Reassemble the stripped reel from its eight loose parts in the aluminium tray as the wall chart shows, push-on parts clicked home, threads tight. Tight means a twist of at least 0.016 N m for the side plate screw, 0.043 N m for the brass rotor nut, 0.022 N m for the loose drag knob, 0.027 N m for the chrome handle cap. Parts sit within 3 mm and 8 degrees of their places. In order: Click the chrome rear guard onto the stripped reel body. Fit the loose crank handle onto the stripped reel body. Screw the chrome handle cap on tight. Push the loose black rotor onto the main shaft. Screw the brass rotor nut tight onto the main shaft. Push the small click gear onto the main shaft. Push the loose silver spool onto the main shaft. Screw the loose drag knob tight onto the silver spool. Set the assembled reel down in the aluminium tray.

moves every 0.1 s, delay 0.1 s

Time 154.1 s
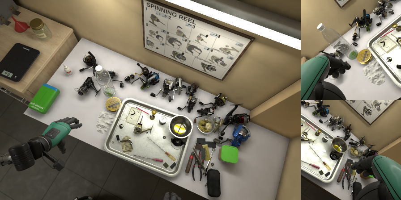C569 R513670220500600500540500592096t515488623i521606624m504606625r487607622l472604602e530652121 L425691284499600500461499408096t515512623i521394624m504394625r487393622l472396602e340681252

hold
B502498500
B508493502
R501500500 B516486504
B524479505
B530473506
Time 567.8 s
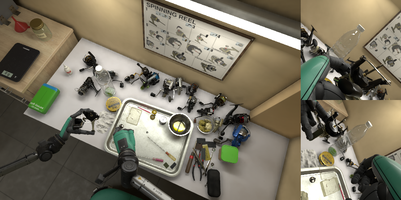C569 R477698284508597523467481593015t517525606i517565608m506544574r490540566l478539559e546627204 L433708306597516516516501401084t514505625i523409626m506403626r490457556l478458551e335666221

R491515503495518503500t500501499i500498499 L486499505
R491515504496517504500t500506498i501493497m500500498r500500498l500500498 Lt503467502
R491515504496517504500t500502500i500499500m501500500r500500501l501500500
R491514504496517504500t500503499i500497499m500500499r500500499l501500500e478504515
R490515504495517503500t500499501i499503501m500500501r500500501
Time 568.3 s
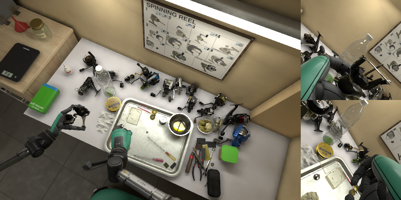C569 R473705286506599512498488599007t517530606i518562607m506544573r490540565l479539559e536630213 L427708308597516516516501401084t515506625i523409626m506403626r490457556l478458551e335666220

R491515504496517503500m500500501
R491516504496517504500
R491518504496517504500i500501501
R491520504496517504500
R490522504497512502500
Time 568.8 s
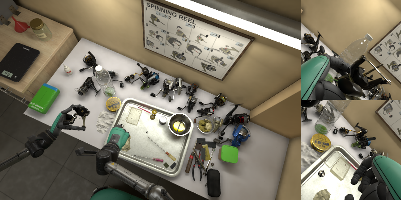C569 R468714288501600502528498596009t517529606i518564608m506544574r490540566l479539559e526636220 L427708308597516516517501401084t515506625i523409626m506403626r490457556l478458551e335666220

R489523504
R489525503e492524512
R488527503e499534512
R488529503500499501500e500542513
R488529504e498543511
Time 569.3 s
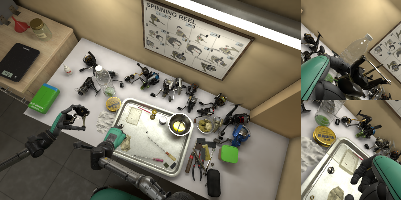C569 R462727290500600500535500594009t517529606i518564608m506544574r490540566l479539559e522649226 L427708308597516516517501401084t515506625i523409626m506403626r490457556l478458551e335665220

R488530504e497541508
R487529504e494542506
R491528502e496538503
R495526500e499534501
R499524500e501530499
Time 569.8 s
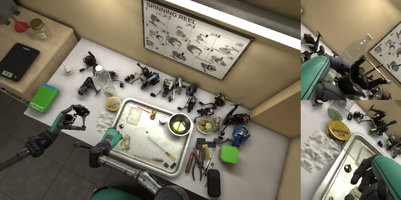C569 R457742291500600499535501594009t517529606i518564608m506544574r490540566l479539559e520669229 L427708308597516516517501401084t515506625i523409626m506403626r490457556l478458551e335666220

R500523500e501528498
R500516500501500500500e501519497 L500498500
hold
hold
Lt501467502
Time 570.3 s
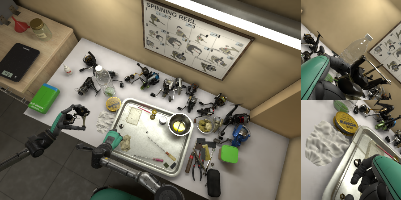C569 R457750292500600500535500594009t517529606i518564608m506544574r490540566l479539559e520677228 L427708308597516516516501401084t515506625i523409626m506403626r490457556l478458551e335665220

hold
R501501501501500500500
R501504502502500500500
R502506504503500499500e501510498
R502507505504500499500e500513498
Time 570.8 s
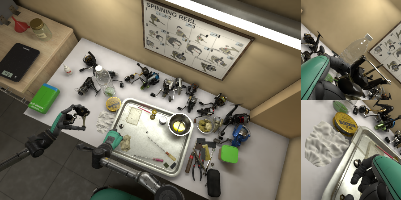C569 R458751292500600501535499594009t517529606i518564608m506544574r490540566l479539559e520679228 L427708308597516516516501401084t515506625i523409626m506403626r490457556l478458551e335666220

R502508505503500499500e500513498
R501507503e500512498
R500506501501500500500e500512497
R500505500e501511497
R500505499e500509498
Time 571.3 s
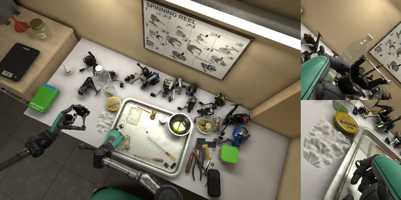C569 R459755294502600505535495594009t517529606i518564608m506544574r490540566l479539559e520685227 L427708308597516516516501401084t515506625i523409626m506403626r490457556l478458551e335665220

hold
hold
hold
R501501502t501499502
R502501504e500507498
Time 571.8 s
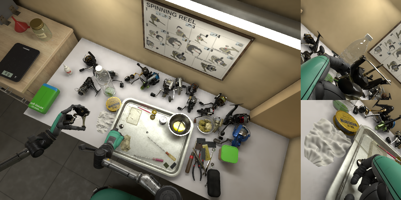C569 R458756294502600505535495594009t517530605i518564608m506544574r490540566l479539559e520686227 L427708308597516516516501401084t515506625i523409626m506403626r490457556l478458551e335666220

R503501505t501499502e501509497
R503502505e501510497
R503502506e500508497
R503502505e500508497
R503501505e500507497
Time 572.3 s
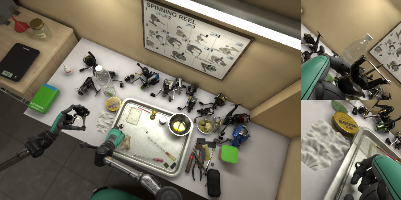C569 R460756297502600505535495594009t518530606i518564608m506544574r490540566l479539559e521690225 L427708308597516516516501401084t515506625i523409626m506403626r490457556l478458551e335665220

R503501505e500507498
R502497503t500498502e501506498
R500494500e502505498
R498494496499500501500t500499500e502505497
R497497491498500501500t500501499e502507497
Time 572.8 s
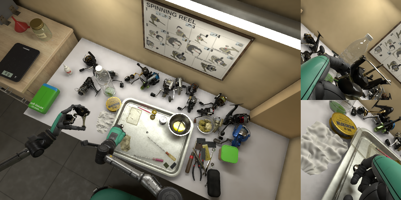C569 R461754298502600505535495594011t518528608i518564608m506544574r490540566l479539559e521693224 L427708308597516516516501401084t515506625i523409626m506403626r490457556l478458551e335666220

R497498489497500501500
R497499489497500501500
R498499493 Lt500468502
R499500496
hold
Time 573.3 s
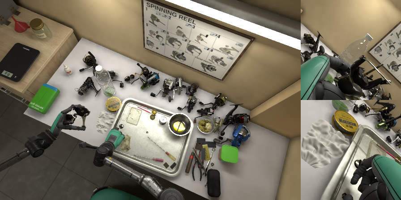C569 R459754293500600501535499594010t518529607i518564608m506544574r490540566l479539559e522694224 L427708308597516516516501401084t514506625i523409626m506403626r490457556l478458551e335666220

hold
hold
R498500497499503500500
R497501494499505500500
R497503495
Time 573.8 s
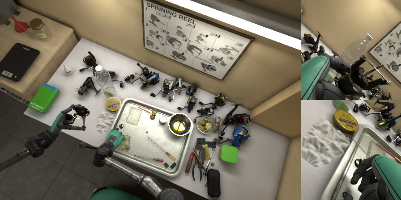C569 R459754293500600500537500593010t518529607i518564608m506544574r490540566l479539559e521695224 L427708308597516516516501401084t514505625i523409626m506403626r490457556l478458551e335666220

R499505498
R500506500
R500505500 Lt502468502
hold
hold
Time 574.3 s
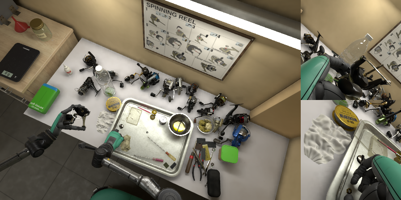C569 R459757292500600500539500592009t518530607i518564608m506544574r490540566l479539559e520696223 L427708308597516516516501401084t514505625i523409626m506403626r490457556l478458551e335666220

hold
R500501499t500504500i501495500
hold
Ri500495500
Rt500502500i500495500
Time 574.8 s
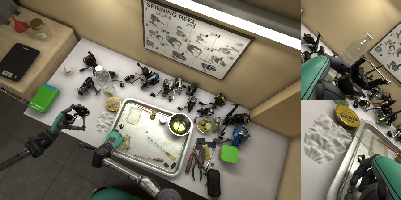C569 R458757292500600500539500592004t518533607i519560608m506544574r490540566l479539559e520696223 L427708308597516516516501401084t514505625i523409626m506403626r490457556l478458551e335666220

Rt500502500i500495500
Rt500502500i501495500
Rt500503500i501495500
Rt500499499i500499500
Rt500502498i500498498m500500498r500500499l500500499 Lt503468502
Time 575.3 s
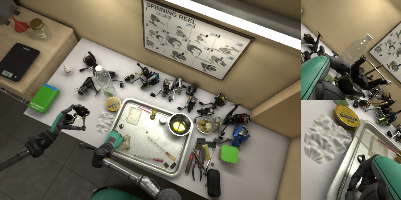C569 R458757292500600500539500592000t518535607i519555608m506544574r490540566l479539559e520696223 L427708308597516516516501401084t514505625i523409626m506403626r490457556l478458551e335666220

Ri500497498m500500497r500500497l500500497
Rt500504498m500500497
Rm500500497r500500497
Rm500500497r500500497l501501498
Rm500500497l501501498
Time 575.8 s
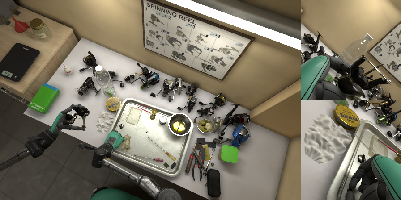C569 R458757292500600500539500592000t518535606i519555607m507544570r490540562l479539556e520696223 L427708308597516516516501401084t515506625i523409626m506403626r490457556l478458551e335666220

Rm500500497r500500497l500501498
hold
Rm500500497r500501498l500501498
hold
hold
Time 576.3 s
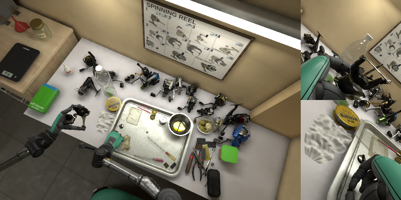C569 R458757292500600500539500592000t518535606i519555607m507544566r490540559l479541553e520696223 L427708308597516516516501401084t515506625i523409626m506403626r490457556l478458551e335666220

Rm500501499r499501499
hold
hold
R500496500 Lt501467502
R500492500
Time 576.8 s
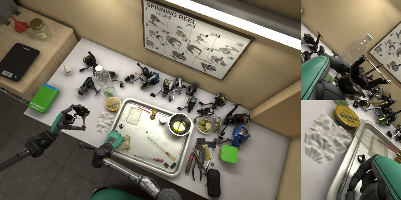C569 R458757292500600500539500592000t518535606i519555607m507545564r490541558l479541553e520696223 L427708308597516516516501401084t515506625i523409626m506403626r490457556l478458551e335666220

R500489500
R500489499
R500489499
R500490500
R500490500
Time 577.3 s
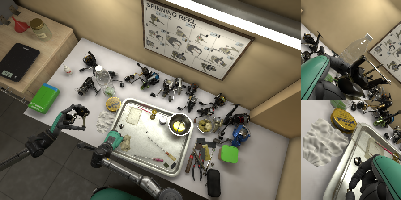C569 R458752292500600500539500592000t517535606i519555608m507545564r490541558l479541553e521694224 L427708308597516516516501401084t515506625i523409626m506403626r490457556l478458551e335666220

R500490500t501504499i501496498r500501499
R500489500
R500490500500501500500
hold
R500498499
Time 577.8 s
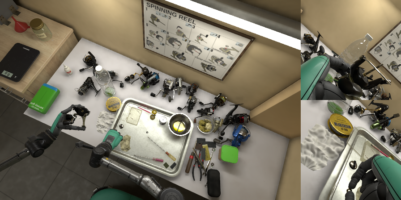C569 R459747292500600500540500592000t518535607i519555608m507545564r490542557l479541552e521693224 L427708308597516516516501401084t515506625i523409626m506403626r490457556l478458551e335666220

Lt500468502
hold
hold
R505485498e507491502
R509471496e513485502
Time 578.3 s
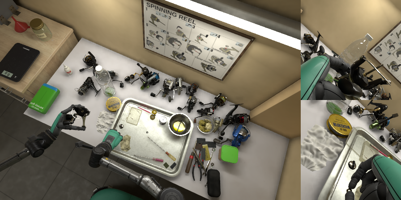C569 R459747292500600500540500592000t518535607i519555608m507545564r490542557l479541552e522692225 L427708308597516516516501401084t514506625i523409626m506403626r490457556l478458551e335666220

R512462496
R512464495
R513467496
R513469496500499499500
R513471496500493500500
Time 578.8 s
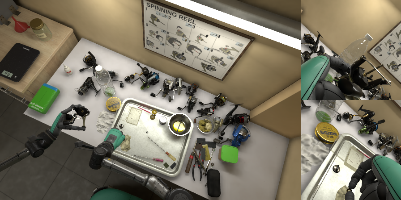C569 R464729290500600500540500592000t518535607i519554608m507545564r490542557l479541552e530685225 L427708308597516516516501401084t514505625i523409626m506403626r490457556l478458551e335666220

R513473496501486501500
R515476497502482501500e531489489
R515479497502481501500e530489488
R514480497502481502500
R514482497502481502500
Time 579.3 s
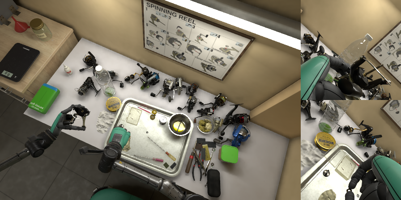C569 R471717288498600503515497599000t518535607i519554608m507545564r490542557l479541552e543680219 L427708308597516516516501401084t514505625i523409626m506403626r490457556l478458551e335666220

R515481497503481502500 Lt502468502
R515481497503481501500 L502499499
R515481497502482502500 L515500493500502500500
R515481497502482502500 L529501487500505500500
R516482498502481502500 L538502483500506500500
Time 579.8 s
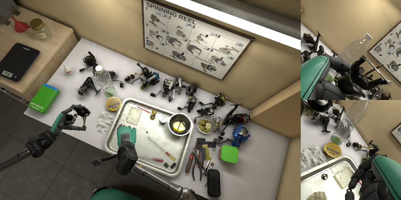C569 R478708287494600506483493598000t518535607i519554608m507545564r490542557l479541552e555679211 L431708307598516515515500401084t514506625i523409626m506403626r490457556l478458551e336667222

R515482498502481501500 L539502483500506501500
R515482498502481502500 L539502482499506501500
R514481497502482502500 L538502483499506500500
R515481497502482502500 L538502482499505500500
R515481498502481501500e509495491 L538502483500505500500
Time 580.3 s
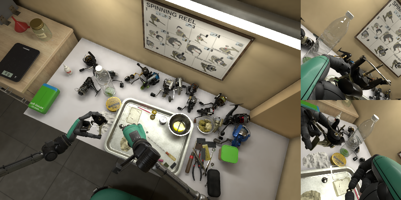C569 R486698286489599508452488587000t518535607i519554608m507545564r490542557l479541552e562677205 L450710298599516504504499400084t514506625i523409626m506403626r490457556l478458551e339674230

R515482498502481501500 L539502483500506500500e513513520
R515482498502481501500 L539502483500506500500
R515482498502481502500 L539502483499506501500
R515482498503481502500 L538503482499506501500
R513484498503482502500 L538502483499506500500
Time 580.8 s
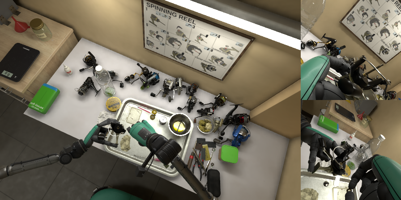C569 R493689285484598508427483566000t518535607i519554608m507545564r490542557l479541552e564676203 L469711289598517494494498400084t514506625i523409626m506403626r490457556l478458551e347681240

R511488499502483501500 L538502482499505500500
R507496500501488501500 L538502483500505500500
R503503500 L536502484500505500500
R500509500 L523501490500504500500
R498511500 L509500495
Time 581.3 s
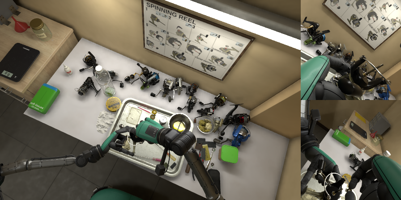C569 R497687285480598507416479550000t518535607i519554608m507545564r490542557l479541552e563678204 L488713280597516485485497401084t514506625i523409626m506403626r490457556l478458551e358686250

R498508500
Rt501505498 Lt503468502m499516500
hold
R500500499
hold
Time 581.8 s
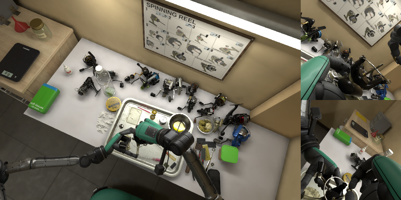C569 R497689285480598507416479550000t518535607i519555608m507545564r490542557l479541552e563679204 L489713280597517484484497401084t516506625i523409626m505403626r490457556l478458551e359686250

hold
R500502501500500499500
R500504502
R499506502500500498500 Lt500467502
R499506501
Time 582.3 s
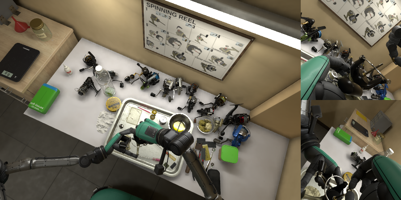C569 R497691285481598507416480550000t518535607i519555608m507545564r490542557l479541552e562679204 L489713280597517484484497401084t516506625i523409626m505403626r490457556l478458551e358686250

R500506501500501498500
R500506501
R500503501499500499500
hold
hold
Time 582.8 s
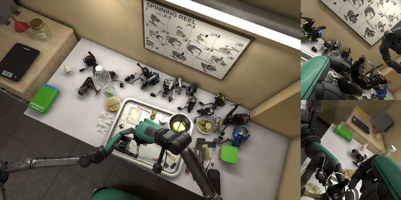C569 R497693286484598506415483550000t518535607i519555608m507545564r490542557l479541552e562679205 L489713280597517484484497401084t515506625i523409626m505403626r490457556l478458551e358686250

hold
R500501499501500500500
R500503499
R499504500 Lt500468502m501516500
R499503500
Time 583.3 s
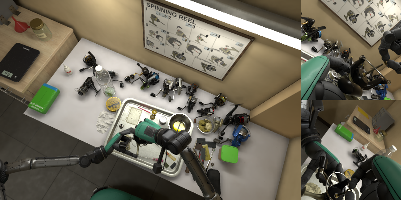C569 R497694286484598507415483550000t518535607i519555608m507545564r490542557l479541552e562680204 L489713280597517484484497401084t515506625i523409626m505403627r490457556l478458551e358686250

R499503500
R499503500
R499503500
R499503500
hold
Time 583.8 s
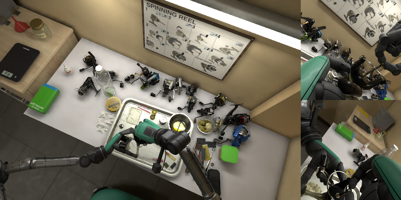C569 R496696286484598507415483550000t518535607i519555608m507545564r490542557l479541552e562681204 L489713280597517484484497401084t514505625i523409626m506403627r490457556l478458551e358686250

hold
hold
R499503500 L500498499
R499505500
R498507500e501499499
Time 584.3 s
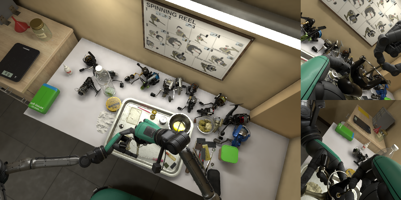C569 R496697286484598507415483550000t518535607i519555608m507545564r490542557l479541552e562681204 L489713280597516484484497401084t514505625i523409626m506403627r490457556l478458551e358686250

R499505500
hold
R500501500
hold
hold
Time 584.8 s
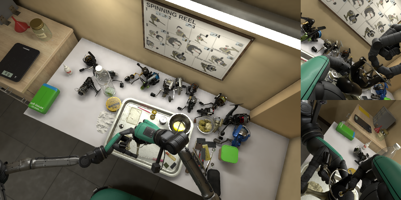C569 R496699286484598507415483550000t518535607i519555608m507545564r490542557l479541552e562681204 L489713280597517484484497401084t514505625i523409626m506403627r490457556l478458551e358686250

Rt501502499i500498500 Lt502468502m500517499
Rt499500500i500499500
Rt500499500i500501500
Rt500498500i500502499
Rt500497500i500503500
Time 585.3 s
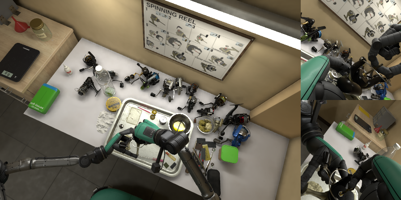C569 R496699287484598507415483550000t518534607i519555608m507545564r490542557l479541552e562681204 L489713280597517484484497401084t514505625i523409626m506403627r490457556l478458551e358686250

Rt500495501i499508500m500499504r500499504l500498502
Rt500497499m500500506l501498503
Rt499499499m500500506l501498503
Rm500500505r500500502l500500504
Rm500499504r500500502 Lt503467502
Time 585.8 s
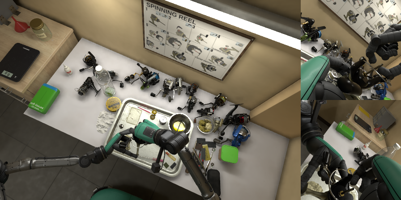C569 R496699287484598507415483550008t518530606i518563608m507544570r490541561l479539556e562681204 L489713280597517484484497401084t514505625i523409626m506403627r490457556l478458551e358686250

Rr500500502l500500503
Rr500500502
Rr500500502
Rr500500502
R500495499l500500501
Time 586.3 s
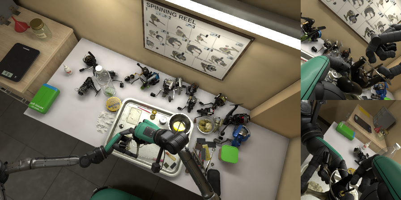C569 R495699287484598507415483550007t517531606i518563608m507543574r490541564l479539559e562681204 L489713280597517484484497401084t515506625i523409626m506403627r490457556l478458551e358686250

R502488499r500499501
R503481499
R503479499
R503479498
R503479498
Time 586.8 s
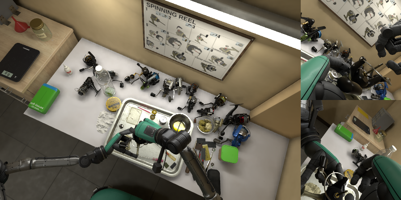C569 R497692286484598507415482550007t517531606i518563608m507543574r490540566l478539560e562678205 L489713280597517484484497401084t515506625i523409626m506403627r490457556l478458551e358686250

R503483499
hold
hold
hold
hold
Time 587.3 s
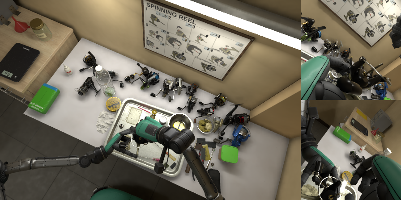C569 R498687286483598507415482550007t517531606i518563608m507543574r490540566l478539560e562676205 L489713280597517484484497401084t515506625i523409626m506403627r490457556l478458551e358686250

R500499499t500497505i499504506m499500505 Lt501467502m500516499
Rt500486514i499517515m499502521
Rt501471518i502532517m498523542
Rt499466512i505535509m500555544
Rt499473503i505523501m500554528
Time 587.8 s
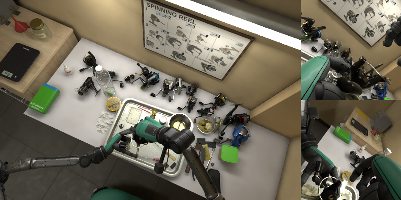C569 R498686286483598507415482550046t518510623i518589626m505554608r490540566l478539560e562676205 L489713280597517484484497401084t515506625i523409626m506403627r490457556l478458551e358686250

Rt498486499i505510499m502539509
Rt498492498i503504499m501518500
hold
hold
R500500500500496499500t500509501i500495501m500495500
